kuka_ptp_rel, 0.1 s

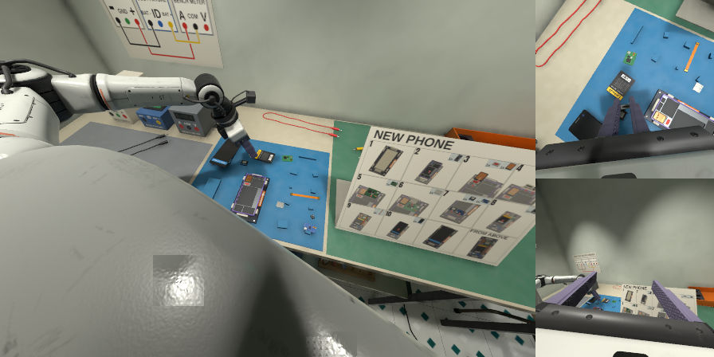R joints 9 46 65 137 -61 84 17, 314 -279 470, 69 72 -7, 67 -67 -31, 128. L joints 72 77 -85 109 -99 58 1, 475 354 64, 31 -18 -93, -51 -86 -1, 21. Torso joints 387. Base. Head 35 53. Camera 130 42 524, 49 34 -80, 58 -82 0

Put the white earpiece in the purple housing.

R: PTP_REL {A1 0.00, A2 -0.02, A3 0.05, A4 -0.01, A5 0.03, A6 0.04, A7 -0.01}
L: PTP_REL {A1 -0.44, A2 -0.76, A3 0.02, A4 4.29, A5 -6.22, A6 2.92, A7 14.46}
L: GRIP(18.7)
